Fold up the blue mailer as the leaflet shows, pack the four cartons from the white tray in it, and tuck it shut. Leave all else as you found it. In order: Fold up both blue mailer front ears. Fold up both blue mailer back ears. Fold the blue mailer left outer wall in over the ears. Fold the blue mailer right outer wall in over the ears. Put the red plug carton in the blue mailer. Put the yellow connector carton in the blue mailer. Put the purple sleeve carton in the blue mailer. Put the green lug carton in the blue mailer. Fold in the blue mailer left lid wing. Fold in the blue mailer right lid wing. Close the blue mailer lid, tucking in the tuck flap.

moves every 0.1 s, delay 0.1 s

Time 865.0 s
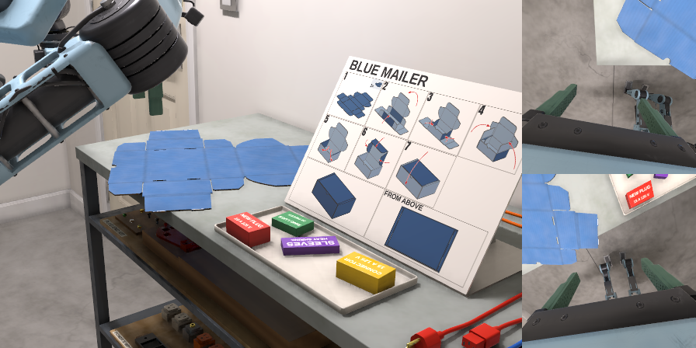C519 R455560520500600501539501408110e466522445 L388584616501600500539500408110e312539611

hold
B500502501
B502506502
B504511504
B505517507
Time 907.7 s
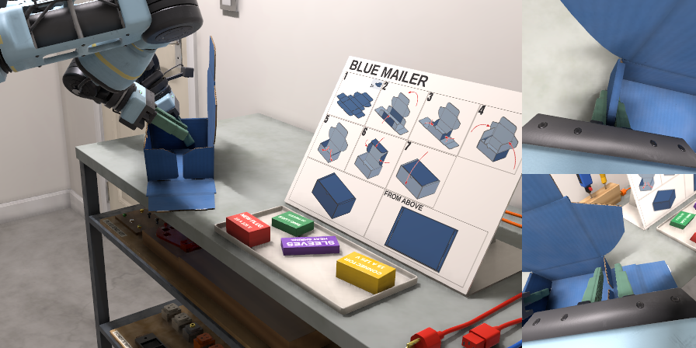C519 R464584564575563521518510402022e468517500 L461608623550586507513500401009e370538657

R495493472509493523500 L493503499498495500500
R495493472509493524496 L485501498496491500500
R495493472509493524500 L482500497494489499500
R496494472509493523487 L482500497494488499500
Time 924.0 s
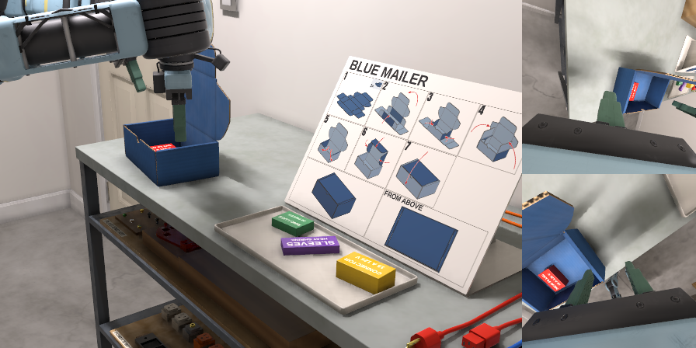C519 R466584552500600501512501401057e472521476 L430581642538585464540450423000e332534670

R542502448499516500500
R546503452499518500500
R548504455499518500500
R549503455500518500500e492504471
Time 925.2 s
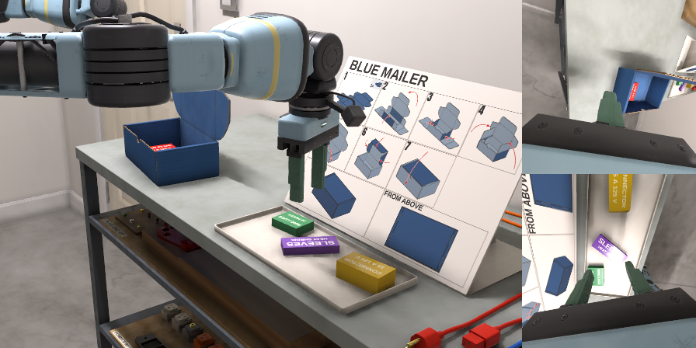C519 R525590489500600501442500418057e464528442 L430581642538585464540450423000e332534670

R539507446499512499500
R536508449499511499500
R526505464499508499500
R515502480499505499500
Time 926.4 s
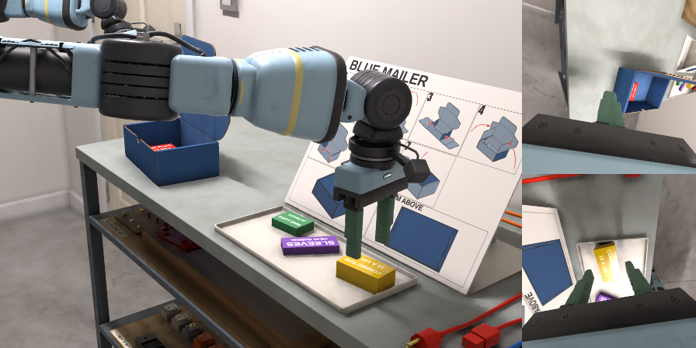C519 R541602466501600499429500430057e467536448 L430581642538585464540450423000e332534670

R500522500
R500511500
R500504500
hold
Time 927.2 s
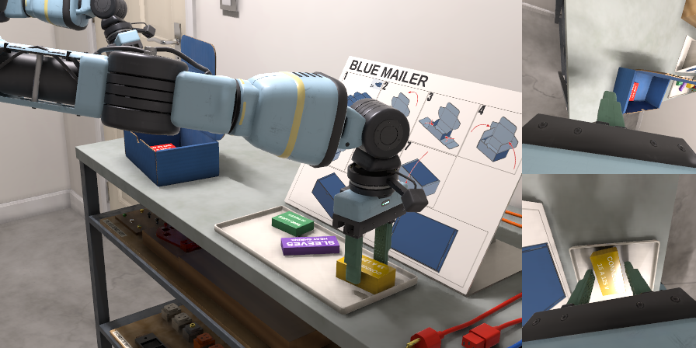C519 R541608466501600499429500430041e467538450 L430581642538585464540450423000e332534670

hold
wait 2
R497482505500499500504
R492464511500497500500
R484457522501493500500e493476484
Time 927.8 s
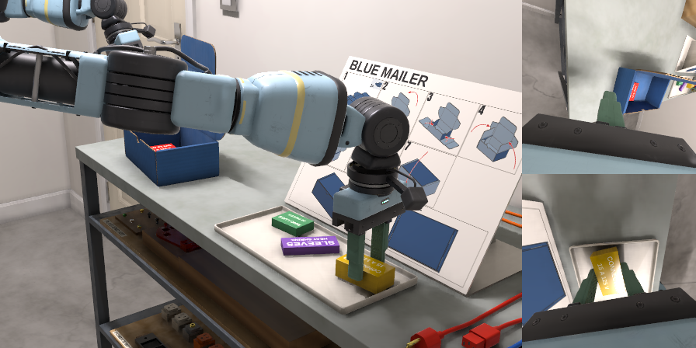C519 R541603467501600499430500429041e466535447 L430581642538585464540450423000e332534670

R475462533500489501500
R470470542500485501500
R466478547500483501500
R463486549500480501500
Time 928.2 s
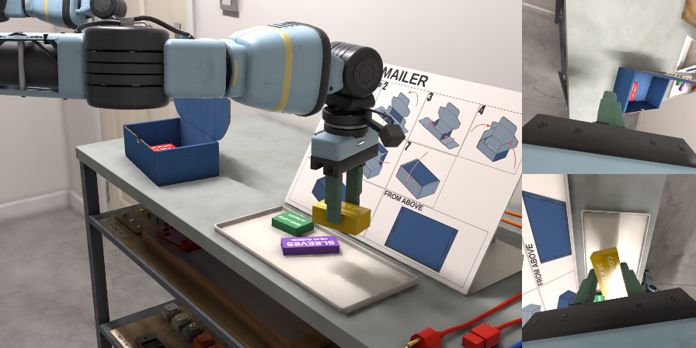C519 R530588482501600500444500417041e464528442 L430581642538585464540450423000e332534670

R462493551500478501500
R462496554501477501500e505494511
R462498554501476501500e507493516
R460498553500476501500
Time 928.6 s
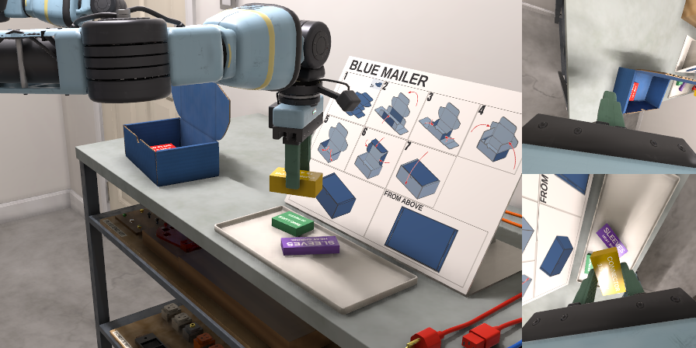C519 R513585504501600500473500404041e465526446 L430581642538585464540450423000e332534670

R459498551500478500500
R456499548501479500500
R454500545501480501500e507494523
R452500542500481501500
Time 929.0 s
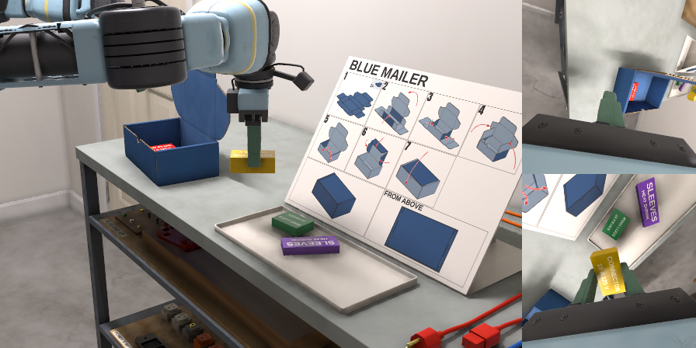C519 R495585526501600500507500400041e469524455 L430581642538585464540450423000e332534670

R451500542500481501500
R452500543500482501500
R456500545500484500500
R464500550500488500500e504495549
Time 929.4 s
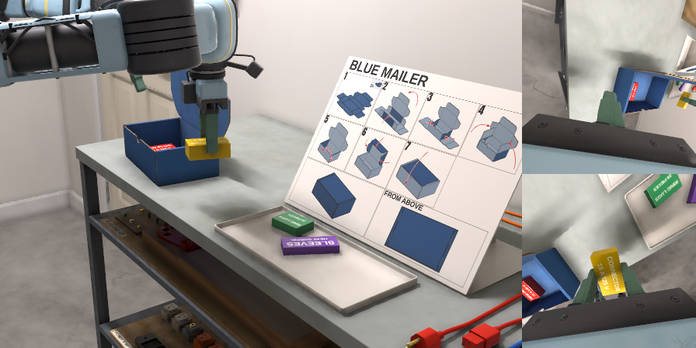C519 R474584545500600500534500406041e472523471 L430581642538585464540450423000e332534670

R473500556501492500500e501496555
R479501559501495500500e497499558
R481504558500496500500e493503557
R481510550501497500500e490504552
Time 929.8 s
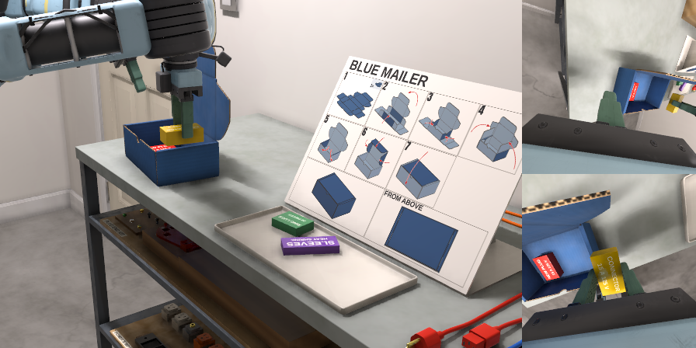C519 R462585569500600500544500410041e470522496 L430581642538586464540450423000e332534670

R481519540e490509542
R487527525
R493535512
R498539504
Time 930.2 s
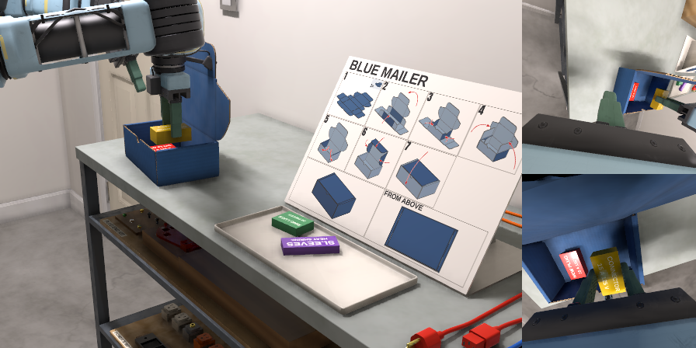C519 R455594584500600500546500411041e467528509 L430581642538585464540450423000e332534670

R500538500500500500500
R500526500
R500512500500500500516
R500504500
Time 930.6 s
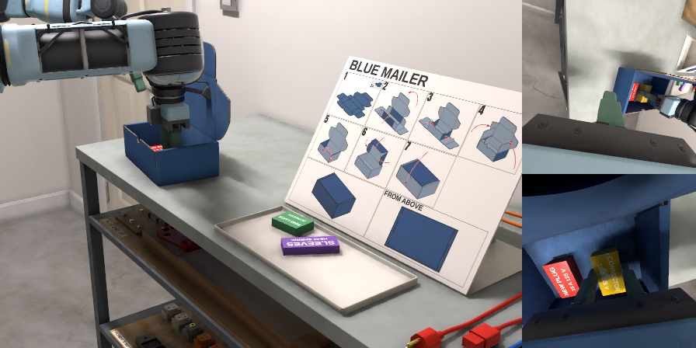C519 R455608584500600501546500411043e467534510 L430581642538585464540450423000e332534670

R500502499
hold
hold
hold
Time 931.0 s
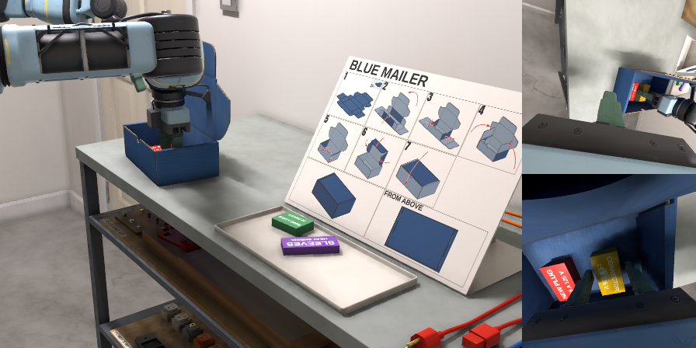C519 R455609584500600500546500411057e467535510 L430581642538585464540450423000e332534670

R500473500
R501448499
R504445491
R507460478500502500497
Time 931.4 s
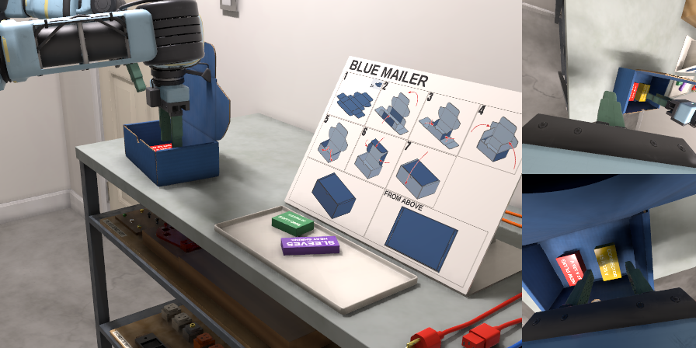C519 R455592583500600501546500411057e468526507 L430581642538585464540450423000e332534670

R513475462500504500500e509482461
R518488450500505500500
R520496443499505500500
R522498441499505500500
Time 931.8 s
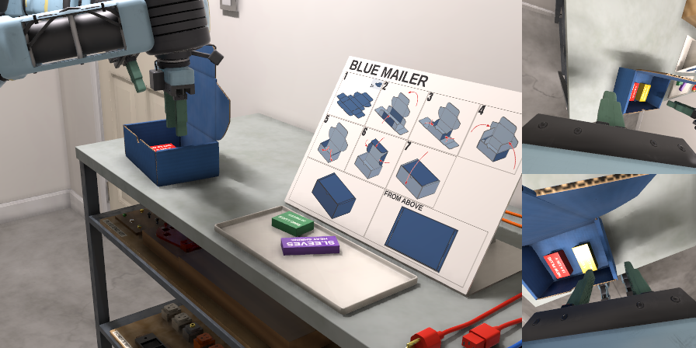C519 R462585563501600501540501408054e472521486 L430581642538585464540450423000e332534670

R526500444500506501500
R532501448500507501500e496502447
R540502454499507500497e494502456
R546502458499507500500e493504463
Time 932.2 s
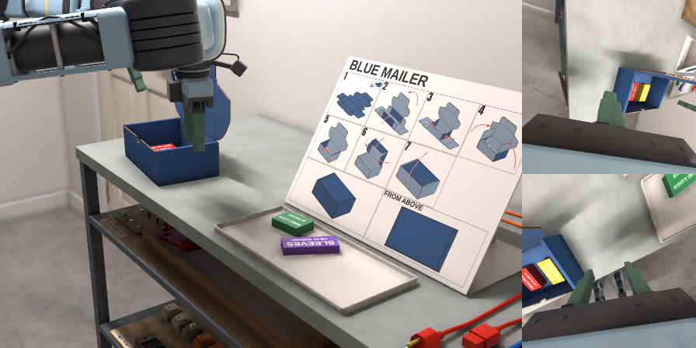C519 R476585540501600501531501405051e470523463 L430581642538585464540450423000e332534670

R548504460499507500500e493505469
R550504461500508500500
R548505460500507500500
R546506457499507499500
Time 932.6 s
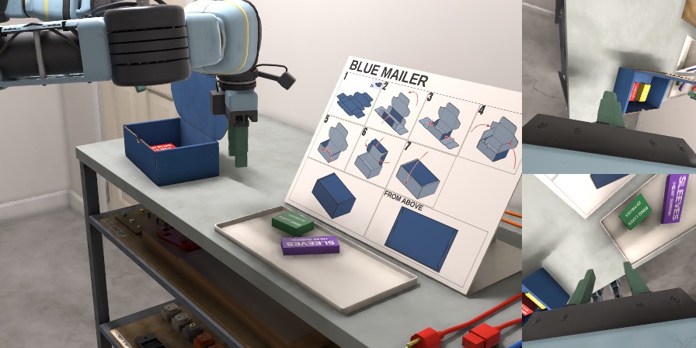C519 R497587523500600501521501402051e468526452 L430581642538585464540450423000e332534670

R542508454499506499500
R539509452500506500500
R538509450500506500500e493504484
R535509452500505499500e495503488
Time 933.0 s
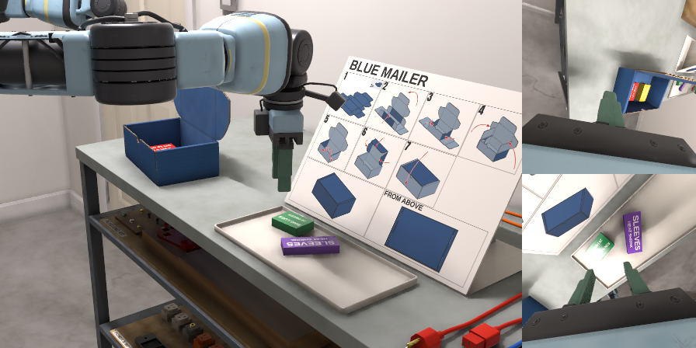C519 R515591502500600501511501401051e465529444 L430581642538585464540450423000e332534670

R525506465500503499500e497502493
R514504481
R507501493499501499500
R502501498
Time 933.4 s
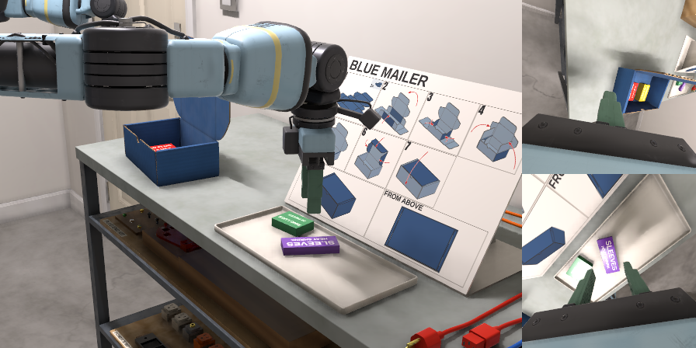C519 R523592492500600501508501400051e464529442 L430581642538585464540450423000e332534670

hold
hold
R501516499
R501532499
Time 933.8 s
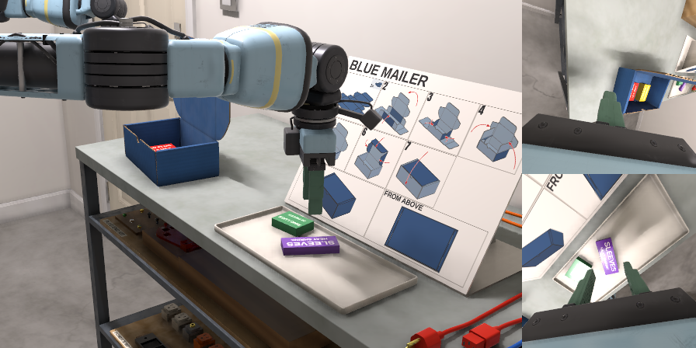C519 R523595491501600500508500400051e464530442 L430581642538585464540450423000e332534670

R501539499
R501534500
R500523500
R499512501501499500477
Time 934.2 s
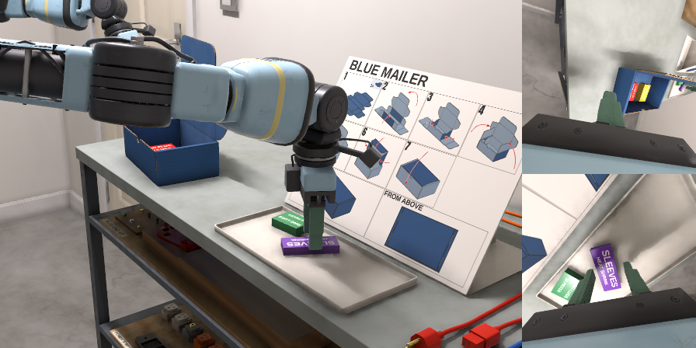C519 R523609491500600500508500400051e465535444 L430581642538585464540450423000e332534670

R500505501
R500502500500500500500
hold
hold
